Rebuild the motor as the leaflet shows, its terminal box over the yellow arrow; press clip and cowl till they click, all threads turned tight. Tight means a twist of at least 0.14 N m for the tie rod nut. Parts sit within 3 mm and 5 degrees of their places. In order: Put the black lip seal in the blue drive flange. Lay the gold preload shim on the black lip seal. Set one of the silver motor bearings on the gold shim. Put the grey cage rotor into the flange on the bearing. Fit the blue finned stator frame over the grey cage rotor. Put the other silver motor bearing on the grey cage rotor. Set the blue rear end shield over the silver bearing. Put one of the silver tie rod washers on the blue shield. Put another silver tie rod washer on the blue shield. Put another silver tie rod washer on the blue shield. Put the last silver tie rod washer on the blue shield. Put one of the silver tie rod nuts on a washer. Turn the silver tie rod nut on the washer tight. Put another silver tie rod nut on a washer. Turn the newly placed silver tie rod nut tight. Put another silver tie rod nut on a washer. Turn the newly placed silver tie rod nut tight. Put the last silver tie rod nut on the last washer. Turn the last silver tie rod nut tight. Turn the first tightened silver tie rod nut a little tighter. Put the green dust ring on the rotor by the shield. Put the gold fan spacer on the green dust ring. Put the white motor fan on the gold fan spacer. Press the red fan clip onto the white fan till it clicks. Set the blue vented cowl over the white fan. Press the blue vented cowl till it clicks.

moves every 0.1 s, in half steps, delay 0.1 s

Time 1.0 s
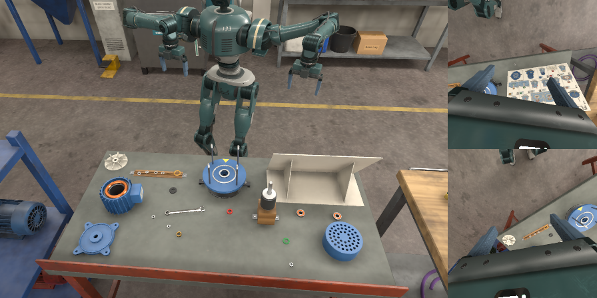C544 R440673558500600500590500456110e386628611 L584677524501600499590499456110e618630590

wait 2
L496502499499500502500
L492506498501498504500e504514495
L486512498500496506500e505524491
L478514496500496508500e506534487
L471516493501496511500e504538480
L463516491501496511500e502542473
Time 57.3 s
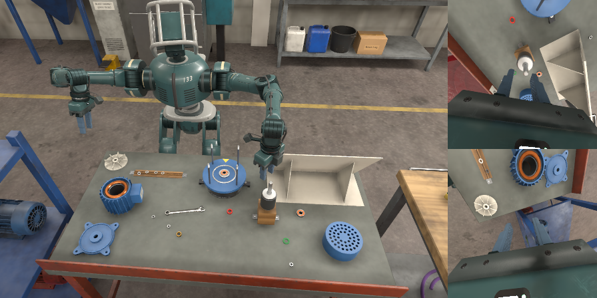C544 R356690475492596474492473404042e313666540 L537700421499600499570501572035e541656496

L509520498
hold
hold
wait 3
L500498500
hold
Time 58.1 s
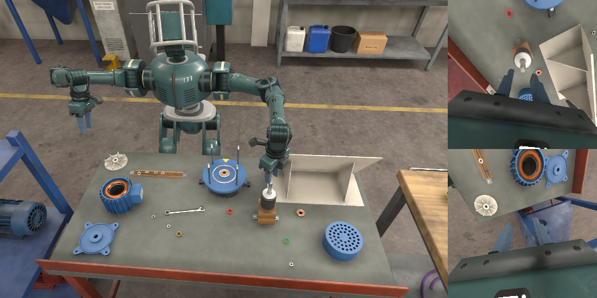C544 R356690475492596474492473404042e313666540 L540704421500600499570500572035e542658496

hold
hold
L499518502
L499536502
L500544500
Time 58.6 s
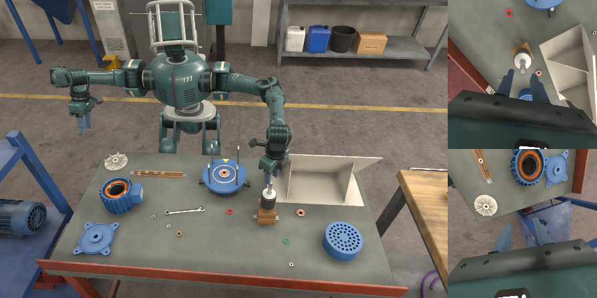C544 R356690475492596474492473404042e313666540 L540707421500600499570500572035e542659496

L500542500
L499542502e508508502
L499542502500498500500
L499540502
L500536500
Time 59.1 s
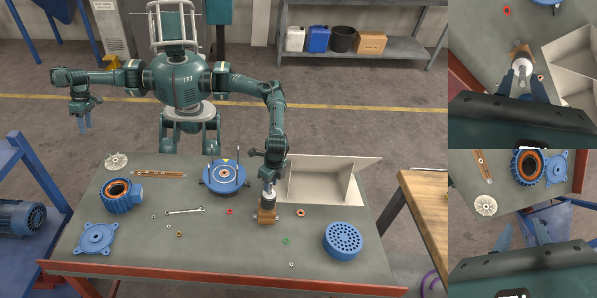C544 R356690475492596474492473404042e313666540 L540718421500600499569500572035e545662496

L500522500
hold
hold
L500500500500500500465
L500500500
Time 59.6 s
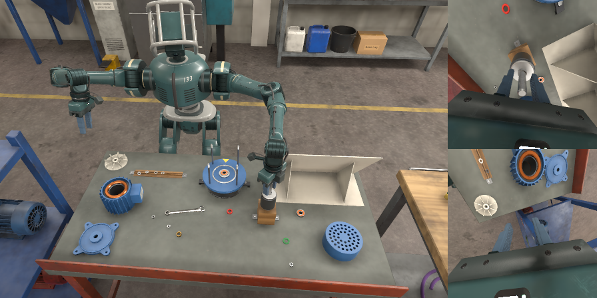C544 R356690475492596474492473404042e313666540 L540722421500600499569500572035e546664496

hold
hold
hold
hold
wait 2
L499490502
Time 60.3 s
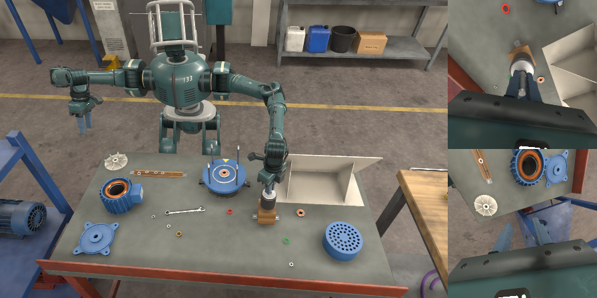C544 R356690475492596474492473404042e313666540 L540722421500600499569500572014e546664496

L499480502
L499468502
L498454501
L498438501
L498418501
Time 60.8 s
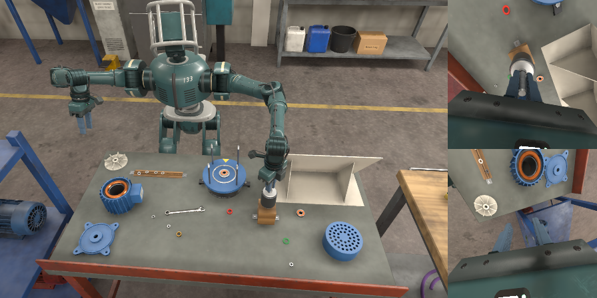C544 R357690474492596474492473404042e313666540 L540719422500600500569500573014e546663497

L498412499
L495412503
L475416507e480464503
L450416514e480458505
L417436521e487464509
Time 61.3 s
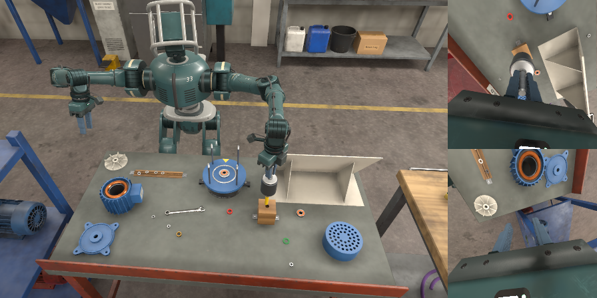C544 R357690475492596474492473404042e313666540 L537698422500600500569500573014e542656496

L398462526e491472510
L392476529e488476505
L395478532e484476504
L400476544e488474507
L408476558e494476513
